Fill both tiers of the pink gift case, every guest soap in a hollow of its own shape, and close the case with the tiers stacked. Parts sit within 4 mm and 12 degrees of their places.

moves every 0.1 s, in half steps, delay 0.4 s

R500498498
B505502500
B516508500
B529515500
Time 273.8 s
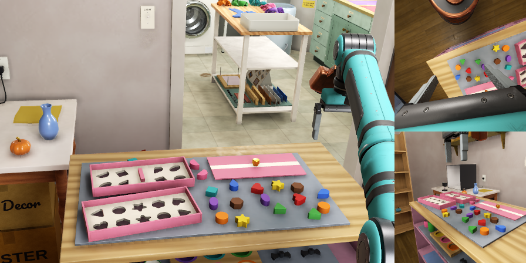C526 R599635526500600500400500496110

B537519500
B534517500
B521510500
hold
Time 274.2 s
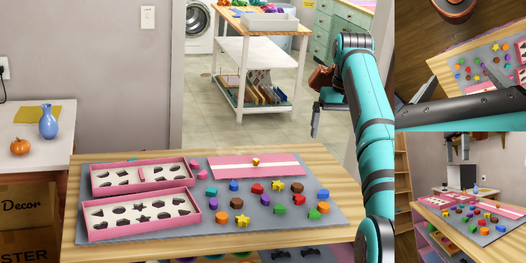C526 R598635529500600500400500496110

hold
hold
hold
hold
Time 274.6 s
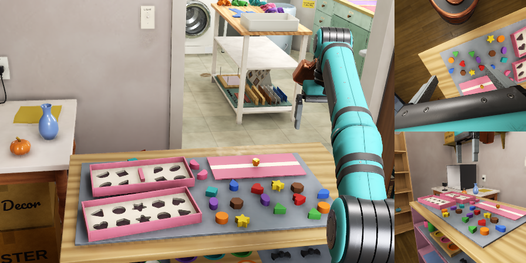C526 R590636542500600499400500496110

hold
hold
R504514500500504500460
R508532504500508500460
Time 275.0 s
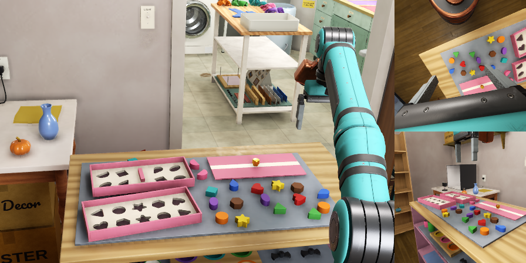C526 R591635540500600500400500496110

R516562511500510500460
R522586514502512500471
R530610518502514500500
R534626520502514500500
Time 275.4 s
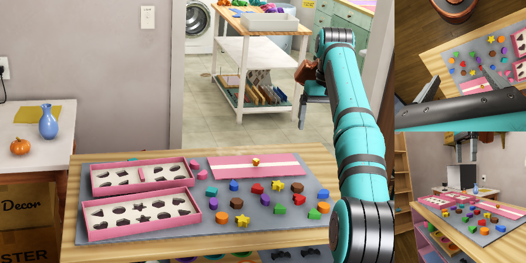C526 R591635540500600500400500497098

R537636523500514500500
R537640522500514500500
R536640524500514500500
R536640523502514500500
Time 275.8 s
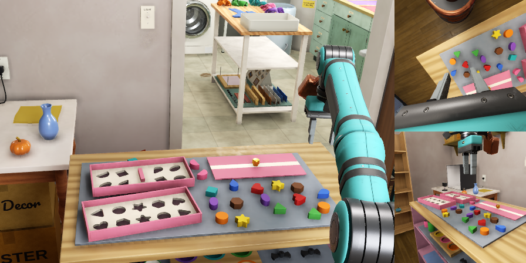C526 R595650543500600500400500504048

R535636522502514500500
R533630522502514498500
R531608518500514498500
R525586514500514498500
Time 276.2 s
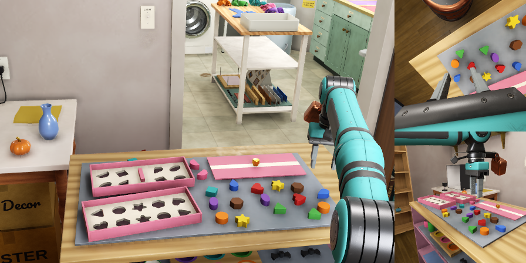C526 R601672547499600500401500512048

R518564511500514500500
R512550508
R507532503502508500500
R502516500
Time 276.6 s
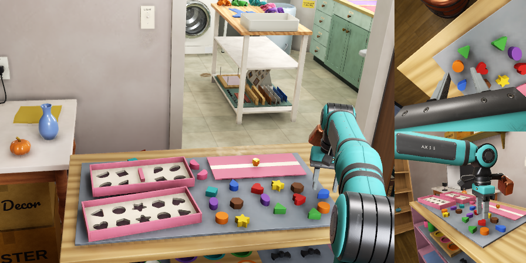C526 R605690551500600500402500518048

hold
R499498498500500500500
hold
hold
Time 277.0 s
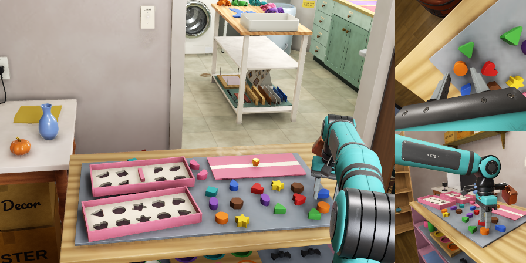C526 R608700552500600500403500525048

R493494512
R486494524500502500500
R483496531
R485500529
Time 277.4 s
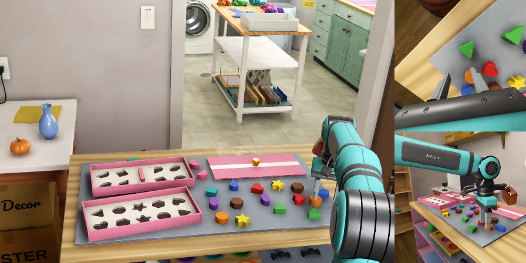C526 R608701552500600500403500525048

R488500518500502500500
R494500508
hold
hold
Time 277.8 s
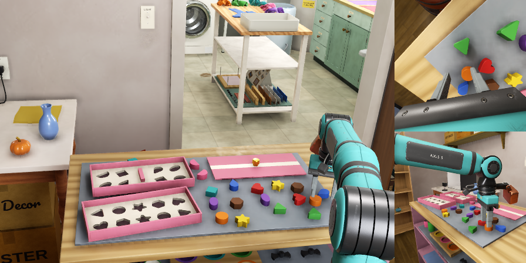C526 R606700556500600500403500526048

hold
hold
R499496498
R499494496
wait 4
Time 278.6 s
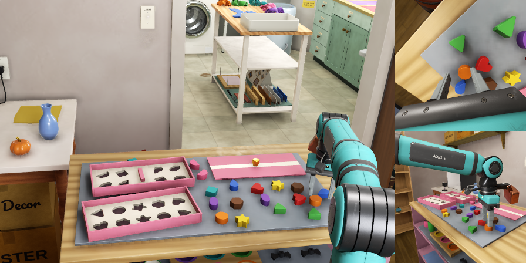C526 R605701558500600500404500527048

R498496501500510500500
R497492505500522500500
R495492510500532500500
R492492513500538500500
R492496514500542500500
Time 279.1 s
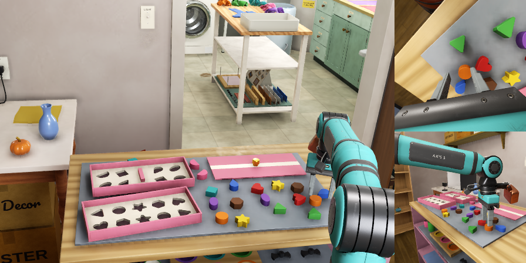C526 R605700557500600500404500527048

R492498512500542500500
R494502510502538499500
R495504507502530499500
R497502502500520500500
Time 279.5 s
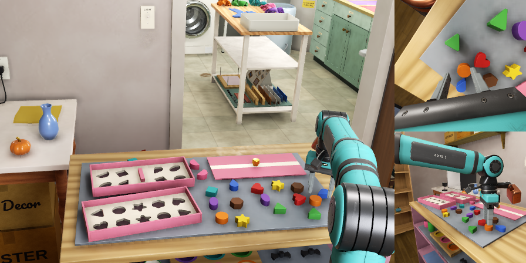C526 R605700559500600500407500537048

hold
R499498498500504500500
hold
R499498498
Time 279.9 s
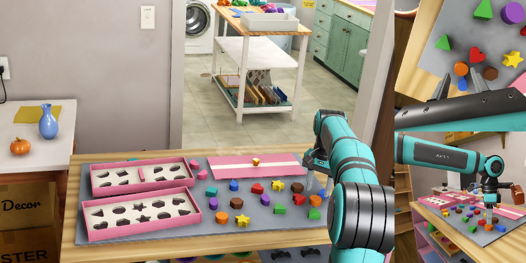C526 R604700561500600500419500558048

hold
R499508498
R500526500
R500538500
R500542500
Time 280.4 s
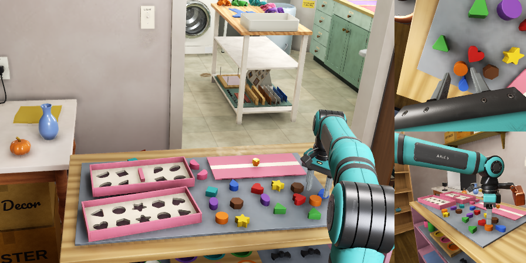C526 R604700561500600500422500562048

R499532498
R499518498
hold
hold
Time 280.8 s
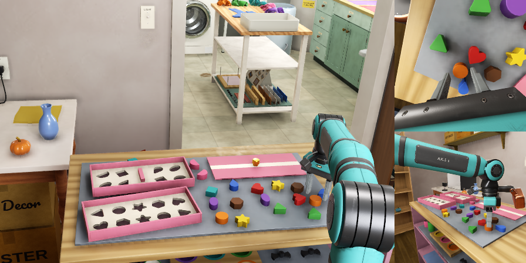C526 R604704561500600500422500562048

R499498498500500500483
hold
hold
hold
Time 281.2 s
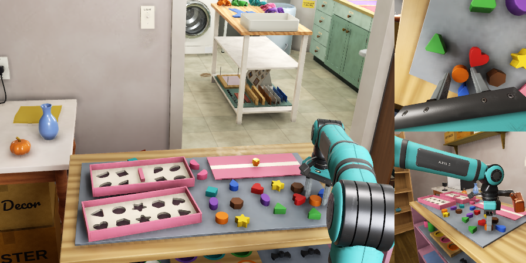C526 R604708561500600500422500562048

R499484498
R499460498500500500491
R491436495
R475422491
R448426485
R418440481
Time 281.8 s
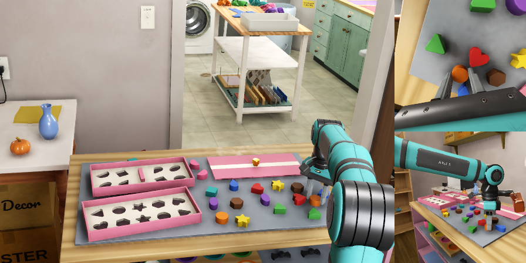C526 R604708561500600500422500562037

R391456472
R369472466
R356484463
R348492462
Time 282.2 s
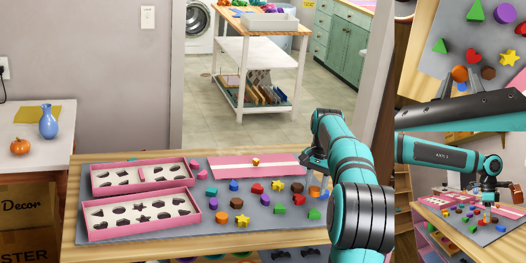C526 R601697561500600500422500562036

R348494462
R347498460
R347498460
R345498462501498502500
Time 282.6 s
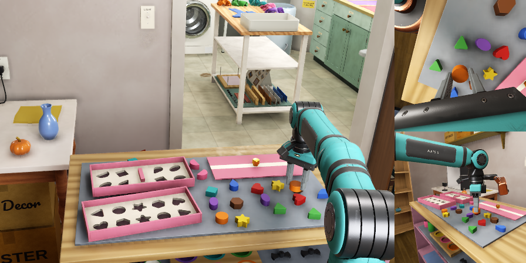C526 R582692556501600500422500562036

R345498462
R346498463
R347498462
R347498462
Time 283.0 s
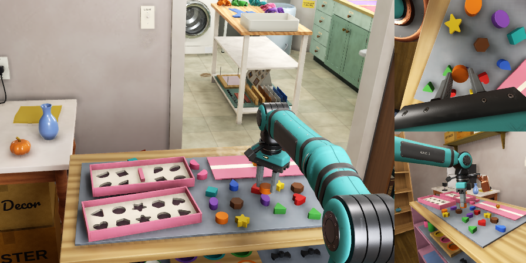C526 R559692551501600500422501562036

R347498462
R347498462
R350500462
R354504464
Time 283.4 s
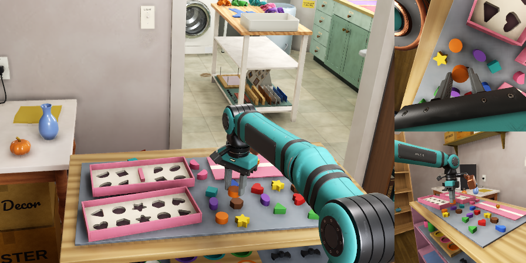C526 R534692545501600501421500561036

R368508466
R387514471
R412526477
R438538485
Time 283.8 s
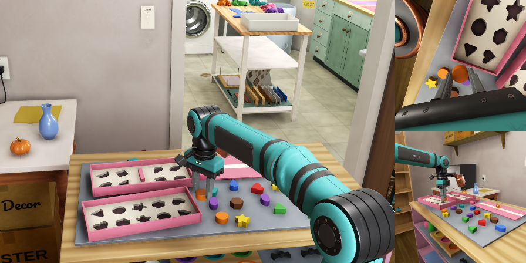C526 R510692539501600501421500561036

R461544489498498501500
R481544495
R492534496
R499520498
